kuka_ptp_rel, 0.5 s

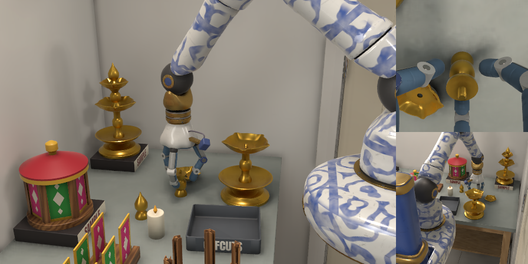R joints 13 46 -3 99 4 35 -44, 527 -126 48, 0 0 -100, 90 44 0, 43, tips 0 -30 146, 25 15 146, -25 14 146. Torso joints 537. Base. Camera 237 842 555, 23 -91 -36, -97 -24 -2

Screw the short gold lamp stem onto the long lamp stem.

PTP_REL {A1 0.13, A2 1.45, A3 0.14, A4 -0.30, A5 0.03, A6 -1.16, A7 -0.05}
GRIP(42.8)
SET_thumb({thumb_x 0.0, thumb_y -0.2, thumb_z 0.4})
SET_index({index_x -0.2, index_y -0.6, index_z 0.2})
SET_middle({middle_x -1.5, middle_y 1.0, middle_z 0.4})
